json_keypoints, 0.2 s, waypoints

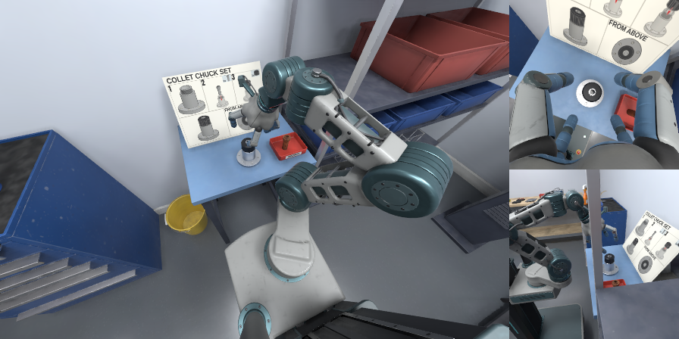R 453 -21 200, 50 11 -86, -28 -92 -28, 99, tips 0 -59 157, 59 0 157, 0 59 158, -59 0 158. Camera 8 137 602, 54 -21 -81, -36 -93 0
{"arm": {"points": [393.9, -34.8, 303.0, 469.9, 33.3, 216.2, 437.0, -76.2, 183.1], "thumb": [0.0, -59.1, 157.1], "index": [58.9, 0.0, 157.3], "middle": [0.0, 59.0, 157.5], "ring": [-59.1, 0.0, 157.6]}}

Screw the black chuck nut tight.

{"arm": {"points": [365.3, -43.8, 313.6, 449.2, 28.4, 237.9, 423.3, -82.0, 198.9], "thumb": [0.0, -59.3, 157.1], "index": [60.0, 0.0, 157.2], "middle": [0.0, 59.8, 157.6], "ring": [-59.5, 0.0, 157.6]}}
